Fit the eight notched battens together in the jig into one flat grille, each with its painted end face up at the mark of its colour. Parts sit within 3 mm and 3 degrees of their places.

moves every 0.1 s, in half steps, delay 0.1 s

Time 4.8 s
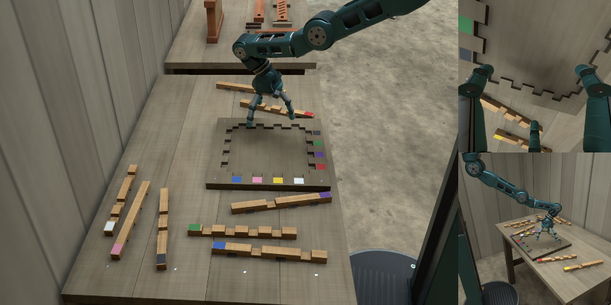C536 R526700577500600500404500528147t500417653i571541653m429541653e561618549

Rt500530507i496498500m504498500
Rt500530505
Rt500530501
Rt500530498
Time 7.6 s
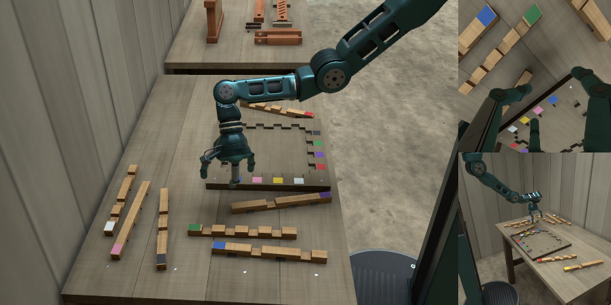C536 R495698485495600504482495598094t500486653i566538653m434538653e559628508

R522498391499534496500
R521498415499528496500
R517500443501520496500
R511500466501510498500
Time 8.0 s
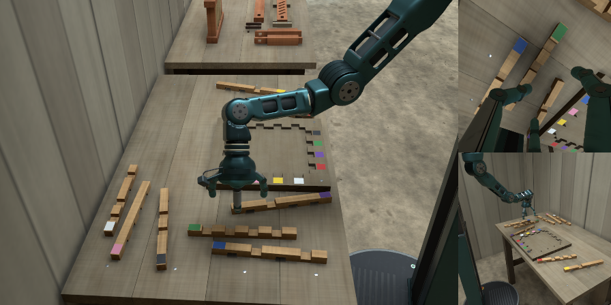C536 R500698463499600505505495600094t500486653i566538653m434538653e564631497

R506498486500504500500
R501500498
hold
hold
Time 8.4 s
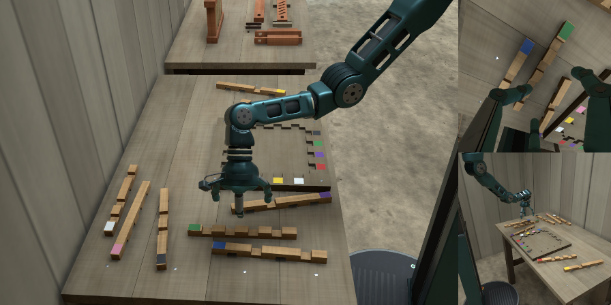C536 R501698460500600505509495599094t500486653i566538653m434538653e565631495

R500500500
R500510500e498510501
R500526500e498526501
R500540500e498538501
R500548500e498540501
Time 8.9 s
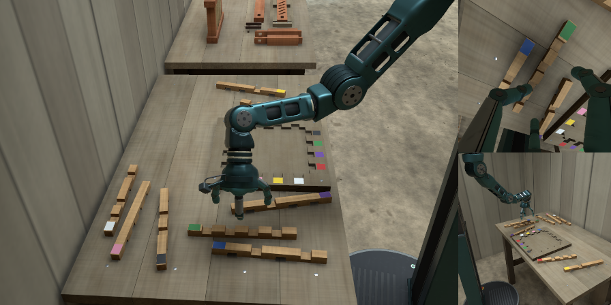C536 R501700460500600505509495599094t500486653i566538653m434538653e565634495

R500546500e498540501
R500534500e500540500
R500518500e501532502
hold
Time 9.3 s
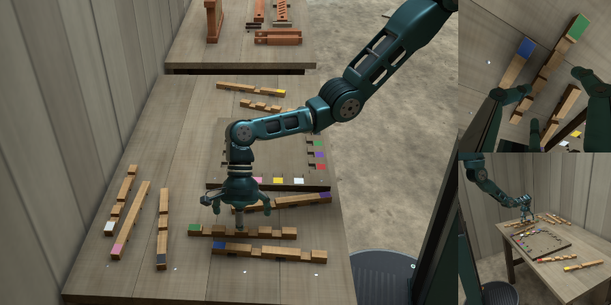C536 R501710460500600505508495600094t500486653i566538653m434538653e565642495

hold
hold
hold
R500512500
